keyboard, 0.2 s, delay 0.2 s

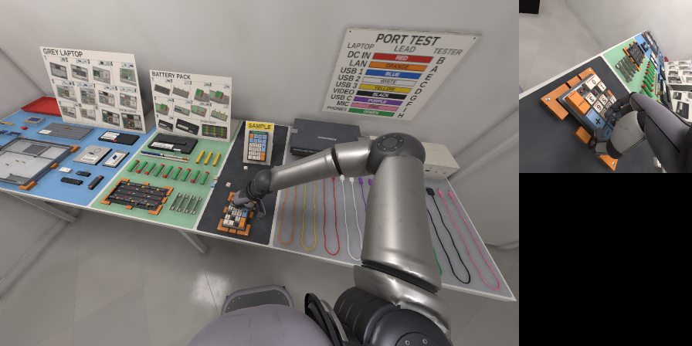R -55 596 291, 13 99 -3, -97 13 22, 13, tips 14 21 91, 15 55 89, 5 37 62, -8 34 55. Base. Head -8 52. Camera 620, 0 79 62, 100 0 0

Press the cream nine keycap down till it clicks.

> d1 r13 w2 i1 e1 j6 z5
